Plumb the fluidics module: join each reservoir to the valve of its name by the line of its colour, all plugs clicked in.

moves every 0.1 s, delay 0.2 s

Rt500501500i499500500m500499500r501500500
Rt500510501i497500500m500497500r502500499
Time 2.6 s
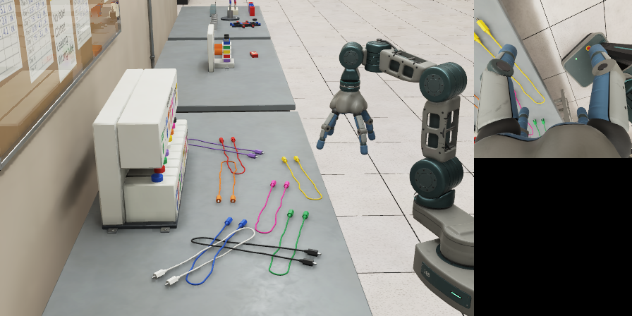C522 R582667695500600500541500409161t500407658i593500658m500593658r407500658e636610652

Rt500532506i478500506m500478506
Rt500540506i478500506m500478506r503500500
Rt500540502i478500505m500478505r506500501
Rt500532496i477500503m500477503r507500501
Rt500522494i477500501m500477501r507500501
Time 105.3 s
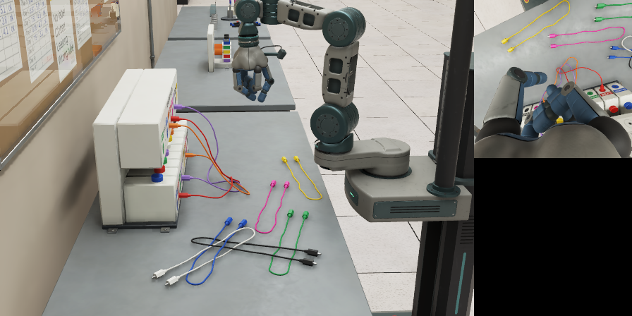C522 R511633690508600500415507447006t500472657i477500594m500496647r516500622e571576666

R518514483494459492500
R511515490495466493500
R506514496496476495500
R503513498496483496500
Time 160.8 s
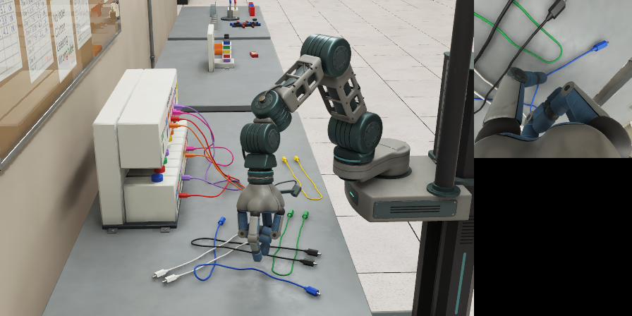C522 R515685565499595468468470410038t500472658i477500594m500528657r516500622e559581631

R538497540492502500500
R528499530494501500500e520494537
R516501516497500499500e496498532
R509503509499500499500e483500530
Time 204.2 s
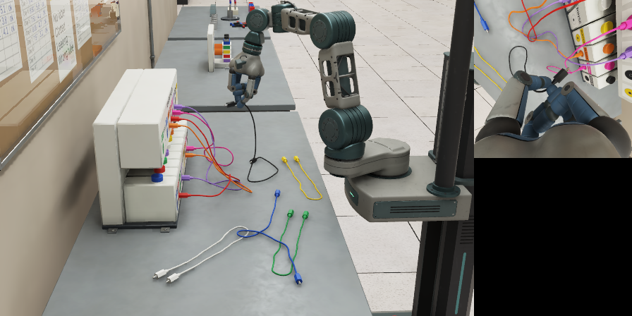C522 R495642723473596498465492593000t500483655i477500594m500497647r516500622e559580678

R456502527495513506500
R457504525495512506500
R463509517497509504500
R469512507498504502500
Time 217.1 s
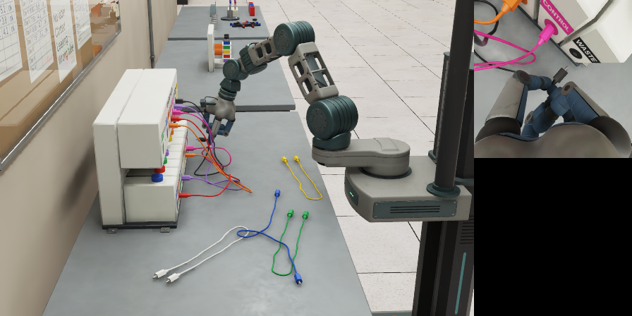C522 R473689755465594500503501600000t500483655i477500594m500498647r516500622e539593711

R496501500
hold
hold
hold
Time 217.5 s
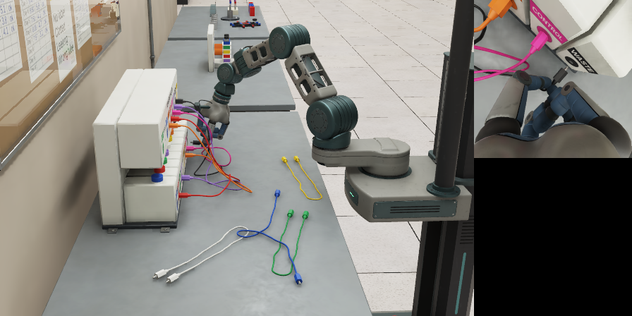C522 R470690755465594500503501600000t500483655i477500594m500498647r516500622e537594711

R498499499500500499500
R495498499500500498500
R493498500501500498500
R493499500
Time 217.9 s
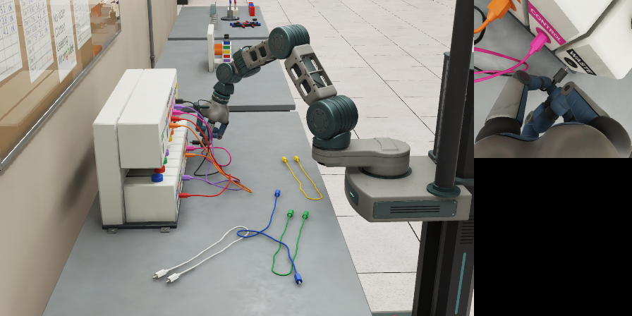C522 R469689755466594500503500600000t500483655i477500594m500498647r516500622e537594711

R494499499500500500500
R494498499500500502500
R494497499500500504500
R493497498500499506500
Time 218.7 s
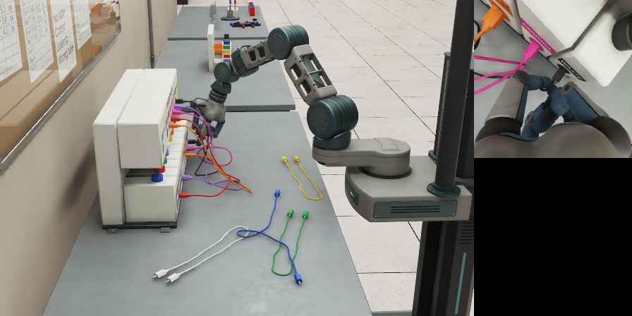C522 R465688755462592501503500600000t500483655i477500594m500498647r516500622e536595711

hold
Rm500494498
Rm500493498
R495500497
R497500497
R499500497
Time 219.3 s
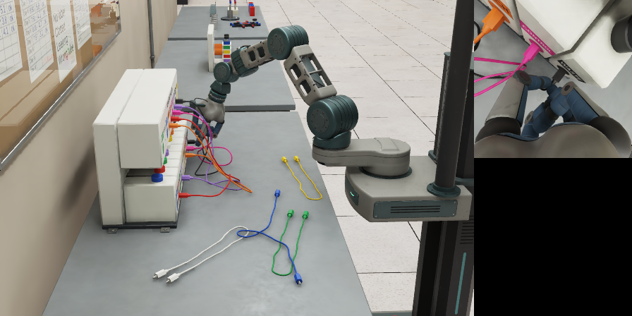C522 R465688755462592500503501600000t500482655i477500594m500497648r516500622e536595711

R500500497
R500500498m500501498
Rm500503499
Rm500505500
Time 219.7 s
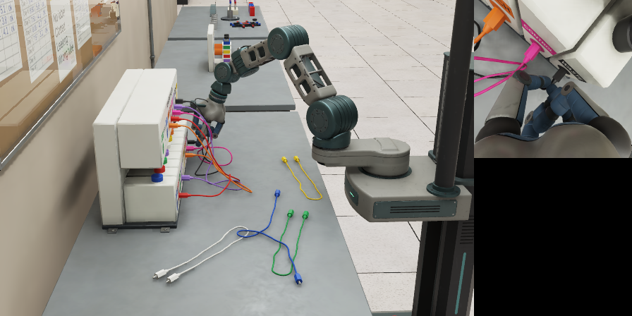C522 R465688754461592501502500600000t500482655i477500594m500496648r516500622e537594711

Rm500502499
Rt500492500m500498499
Rt500491498m500496499
Rt500490499m500497500
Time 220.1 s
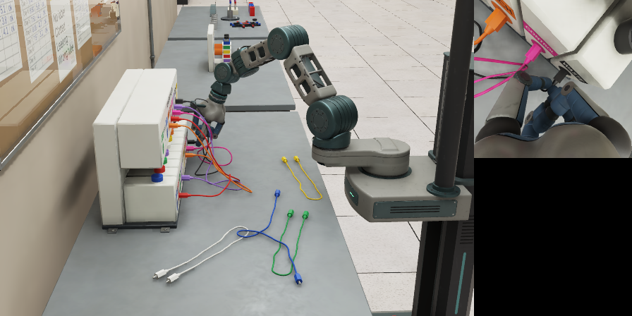C522 R465688754461592500502501600000t500485654i477500594m500500646r516500622e537594711

Rt500492502
Rt500495504m500498500
Rt500498504
hold
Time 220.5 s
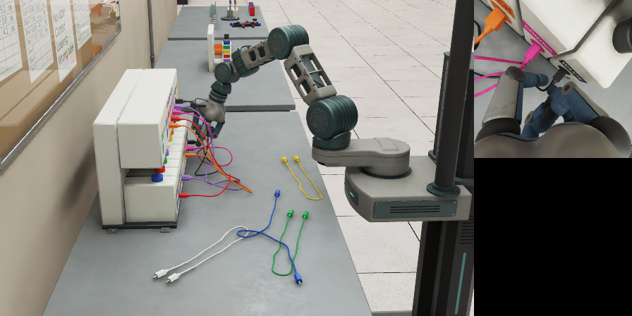C522 R465688754461592500502500600006t500473654i477500594m500498647r516500622e537594711

hold
hold
hold
R504495499r508500484
R509490500
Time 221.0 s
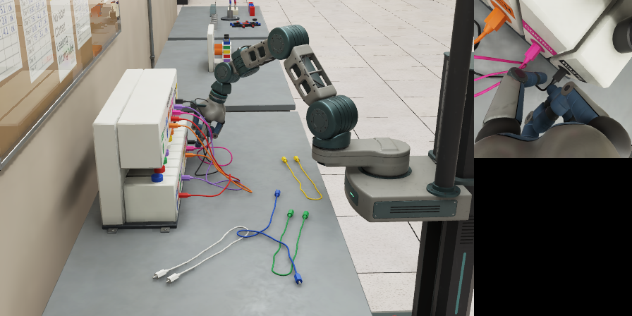C522 R465688754461592500502500600007t500472657i477500594m500497648r516500622e537594711

R517486499
R526485501
R537486502r508500484
R547488502
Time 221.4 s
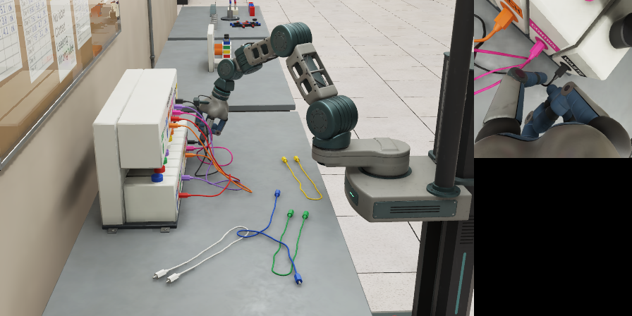C522 R471684754461592501502500600006t500472657i477500594m500497647r516500622e542590708

R551488502
R552487501
R552490502500498500500
R553494502501496500500
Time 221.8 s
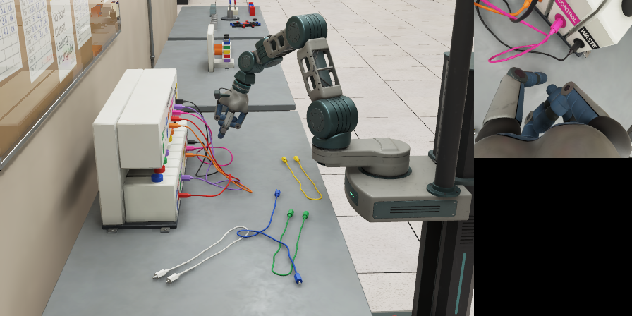C522 R491678755461592501502500600006t500472657i477500594m500496647r516500622e554583703

R554499502502493499500
R554503501502491499500
R551506495502489500500
R548507486503488500500
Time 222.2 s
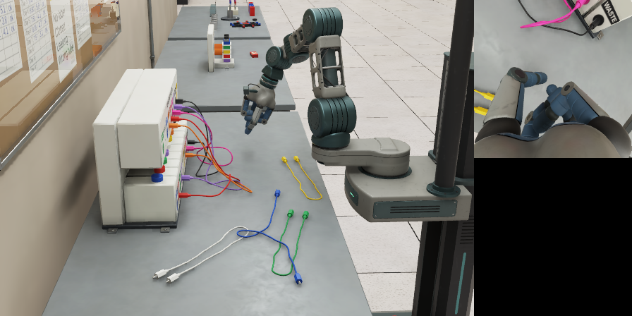C522 R513676755460592501495497600006t500472657i477500594m500496647r516500622e563579699

R537506470504487500500
R524504457504487500500
R511503450503487500500
R504502447503488500500e503499454
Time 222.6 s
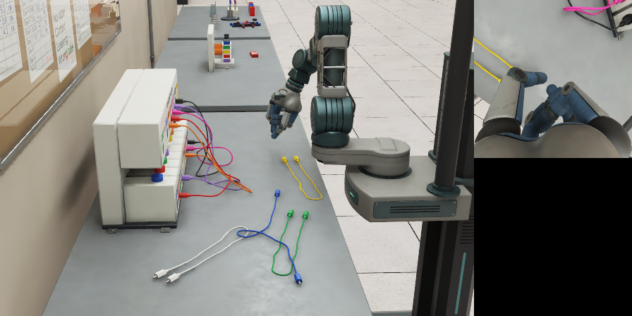C522 R531678746459591499477491597006t500472657i477500594m500496647r516500622e567577689

R501501446503489500500e507500452
R502501444503489500500e511500453
R502501448503490501500e514500454
R501501448503490501500e519500456
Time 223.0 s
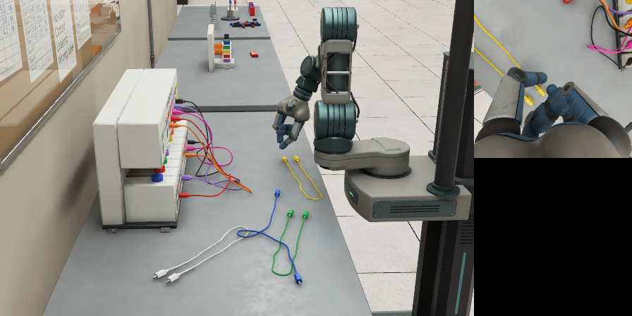C522 R533679722459591496461486591006t500472657i477500594m500496647r516500622e570576669

R501501446503489501500e524499458
R502501446503489500500e529500460
R502501448503489501500e534500463
R502501450503490501500e535500470
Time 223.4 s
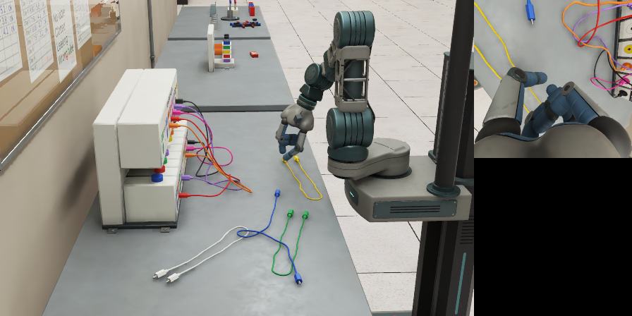C522 R534680700458590495448480583006t500472657i477500594m500496647r516500622e580576650

R501501468502494500500e523500483
hold
hold
hold
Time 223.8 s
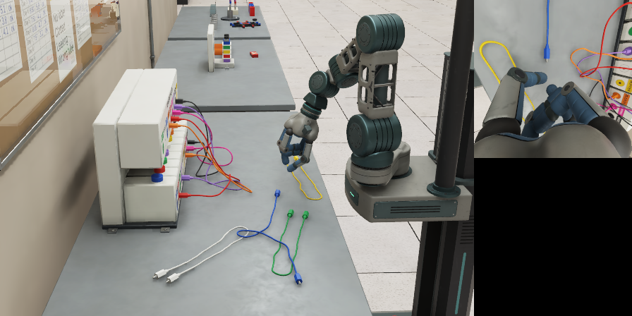C522 R534680683458590494439477576006t500472657i477500594m500496647r516500622e590576641

R501500477501495501500e518500491
R501501455503491502500e537500484
R503500445504490502500e544500485
R502500446504490501500e543500492
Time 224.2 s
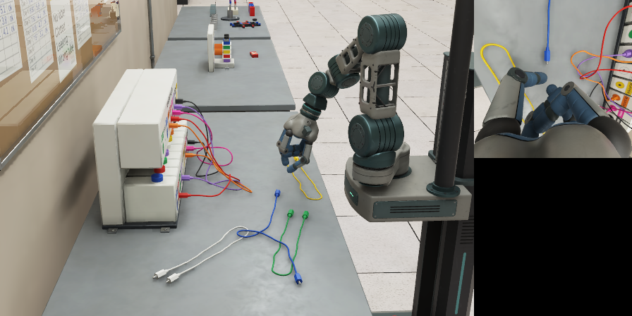C522 R534680677457590492436476573006t500472657i477500594m500496647r516500622e597576638

R501501448503489501500e539500500
R501501447503489502500e533501506
R501501446504490502500e525500506
R502501446504490502500e517500503
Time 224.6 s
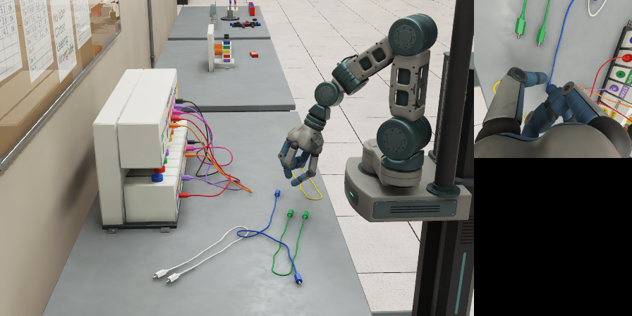C522 R535681654457590490426471560006t500472657i477500594m500496647r516500622e613576637

R501500446504489502500e510499500
R502501447503489502500e504500498
R501501447503490502500
R500500500500500500500
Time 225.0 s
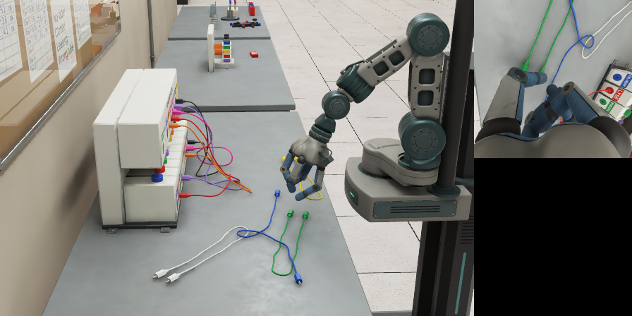C522 R535681630456589489418465546006t500472657i477500594m500496647r516500622e618576638

hold
hold
hold
hold
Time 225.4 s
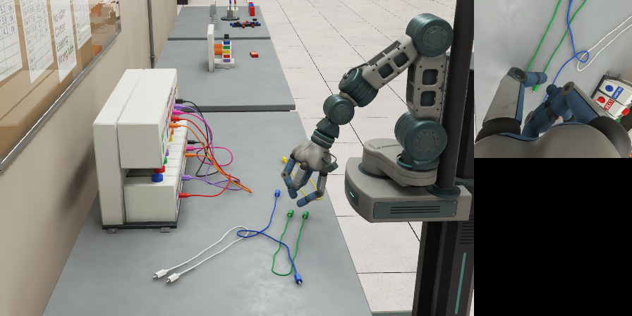C522 R535681628456589489418465544006t500472657i477500594m500496647r516500622e618576637

hold
hold
hold
hold
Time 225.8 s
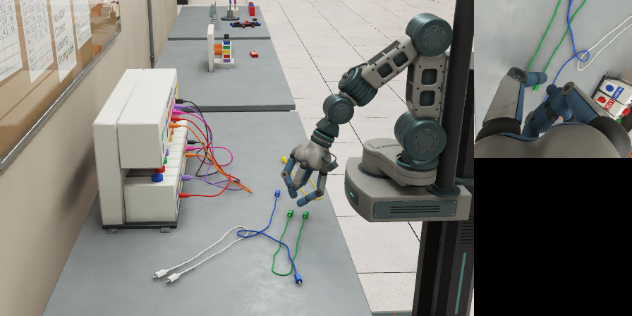C522 R535681627456589489418465544006t500472657i477500594m500496647r516500622e618576637

hold
hold
R501501474502495501500
R501501448503490502500
R500500499500500500500
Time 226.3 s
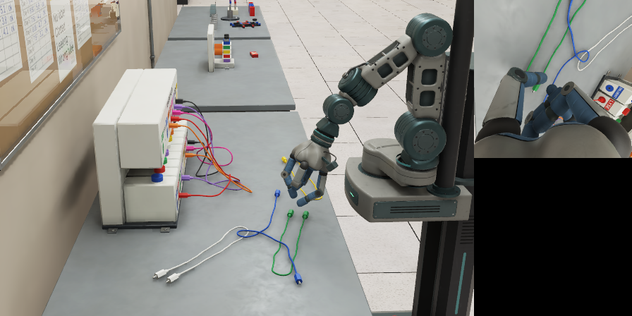C522 R535681626456589489417464544006t500472657i477500594m500496647r516500622e618576637

hold
hold
hold
hold
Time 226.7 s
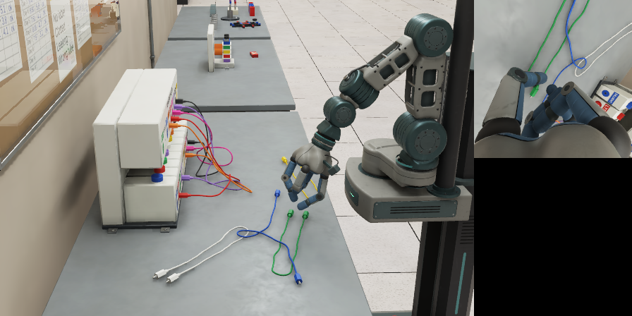C522 R535681624456589488417464542006t500472657i477500594m500496647r516500622e618576637

hold
hold
R500500500
hold
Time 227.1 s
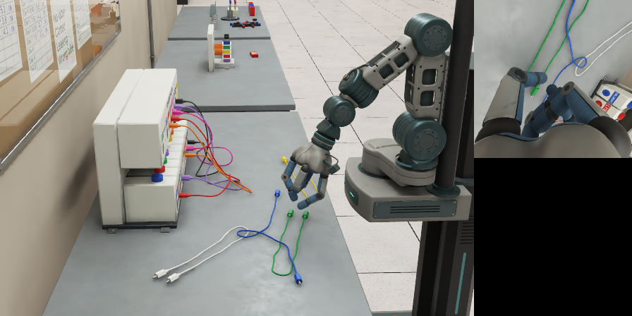C522 R535681623456589488417464542006t500472657i477500594m500496647r516500622e618576637

hold
hold
R501501470502494501500
R500500500500500500500
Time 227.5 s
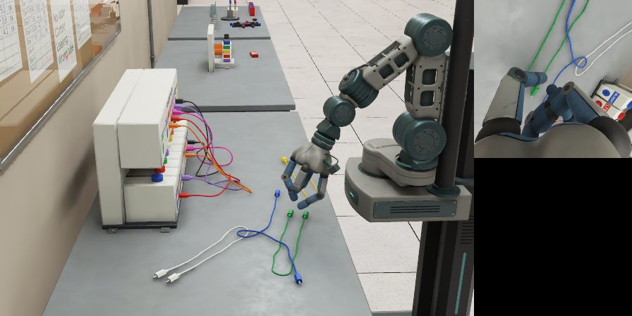C522 R535681623456589489417464542006t500472657i477500594m500496647r516500622e618576637

hold
hold
hold
hold
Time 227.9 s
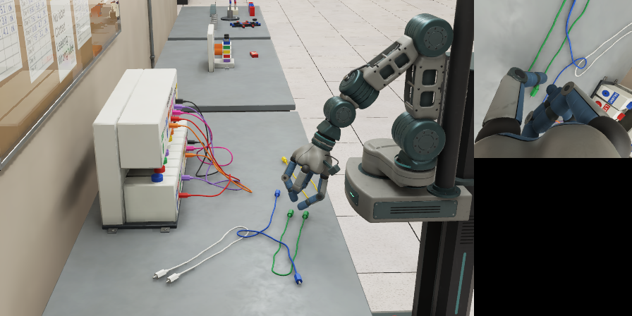C522 R535681623456589488417464542006t500472657i477500594m500496647r516500622e618576637

hold
hold
R499500498
R498500496500499500500
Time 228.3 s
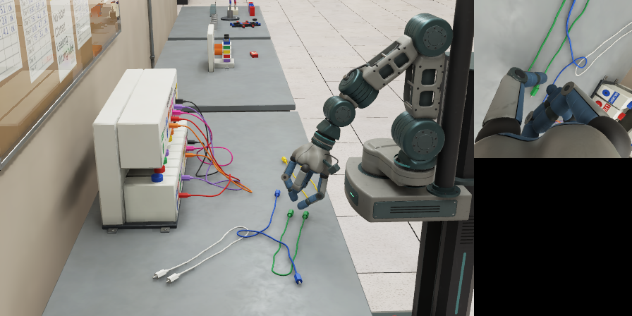C522 R535681623456589488417464542006t500472657i477500594m500496647r516500622e618576637

R497501494
R496502490501498499500
R495502487501498499500
R494502485501498499500
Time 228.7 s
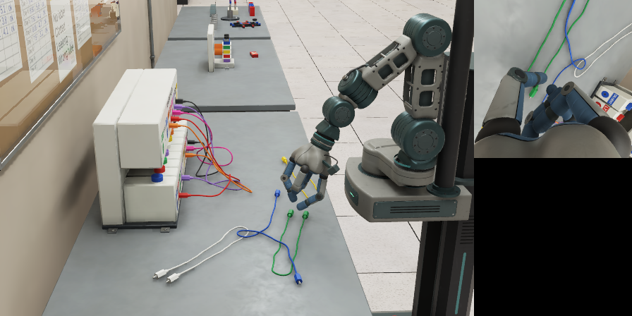C522 R534682621456589488416464540006t500472657i477500594m500496647r516500622e616576637

R494502483501497499500
R493502481502497499500
R493503479502496499500
R493503476502496499500e482499495
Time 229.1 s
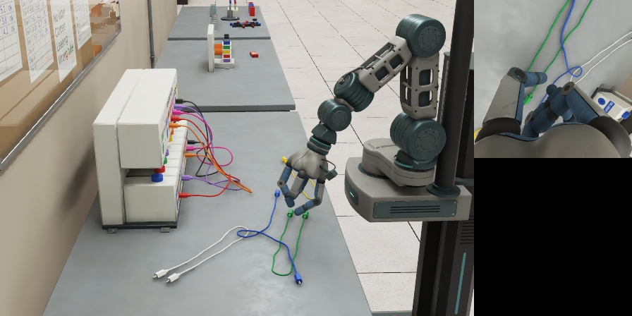C522 R531683614458590488414465536006t500472657i477500594m500496647r516500622e610576635

R493503475502496499500e480499496
R492503475502496500500e481500495
R495502473501495500500e482501493
R496502472502495500500e481501492
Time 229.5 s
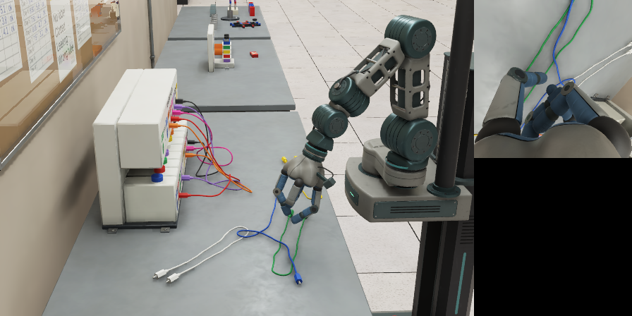C522 R528684604460591490411465530006t500472657i477500594m500496647r516500622e602576632

R495503471502495500500e481501491
R497503471502495501500e482501491
R499502472502494501500e483502491
R500502473502494501500e484502492
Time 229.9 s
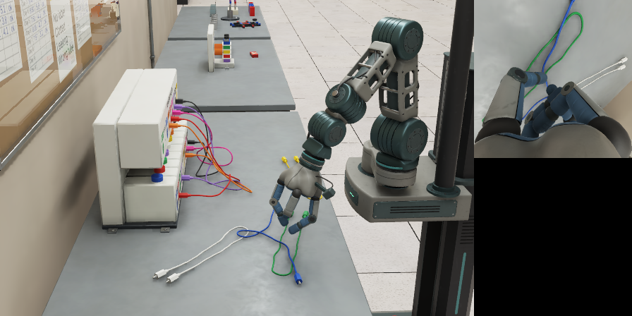C522 R526685592461591490410464523006t500472657i477500594m500496647r516500622e594577628

R502502474501495502500e486502492
R504501475501495502500e487502492
R505501476501495502500e488502492
R506501477501495502500e490502492
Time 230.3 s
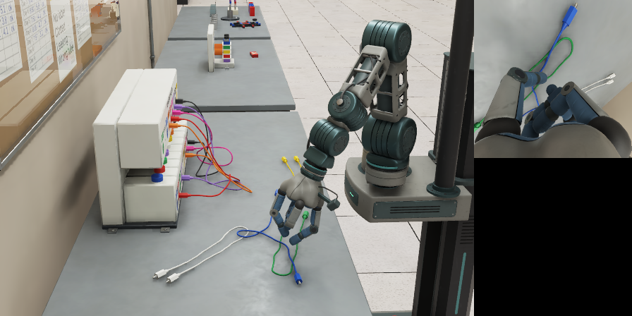C522 R526686580459591489409461514006t500472657i477500594m500496647r516500622e588578625

R508501479501495503500e492502493
R509501482500495503500e493502494
R509500483500496502500e495502495
R509500485500496502500e496502496
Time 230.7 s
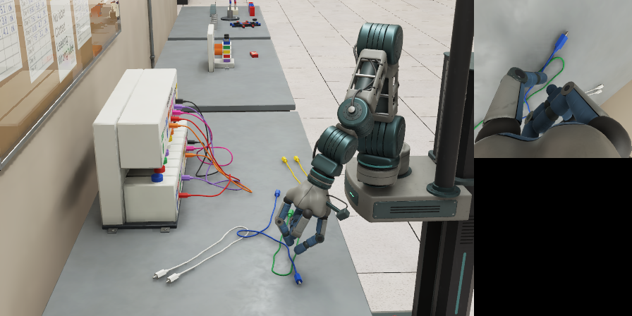C522 R529687570457589488410457507006t500472657i477500594m500496647r516500622e584579621

R509500487500496502500e497502497
R508499489500497502500e498502497
R508500491500497502500e498502498
R508500493e499501499
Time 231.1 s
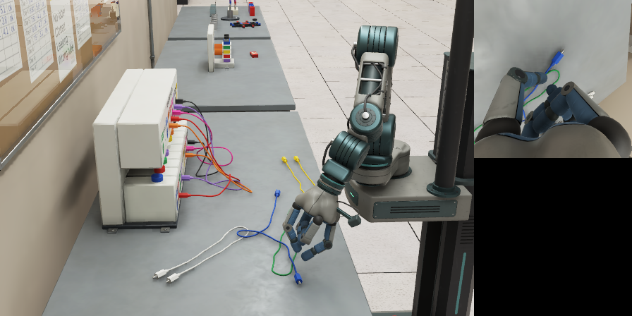C522 R533686564455588486411455502006t500472657i477500594m500496647r516500622e583580620

R506500495499498501500e500501499
R504500496e500500499
R503500497e500501499
R502500499500499500500
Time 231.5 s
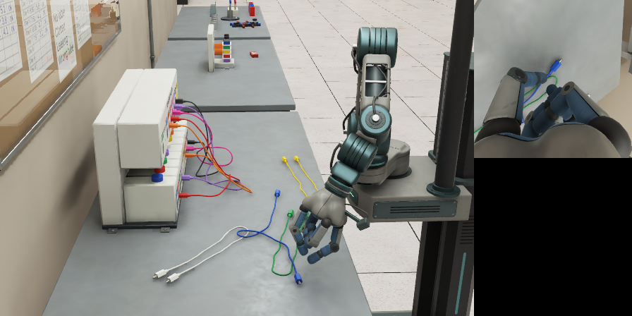C522 R536686561453587484412453499006t500472657i477500594m500496647r516500622e582580619

R501500500
hold
hold
Rt500514502m500518510
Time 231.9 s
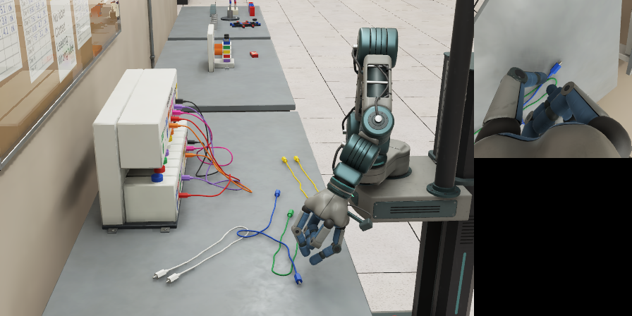C522 R536686560454587483412453499006t500472657i477500594m500496647r516500622e583580619

Rt500520497m500512505
Rt500522494m500512504
Rt500523489m500511502
Rm500513503
Rm500514504
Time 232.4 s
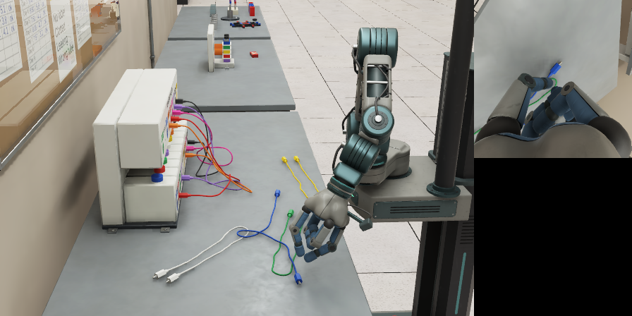C522 R536686560454587483412453499000t500492654i477500594m500509653r516500622e583580619

Rm500512503
hold
hold
R500501497500500498500m500502500
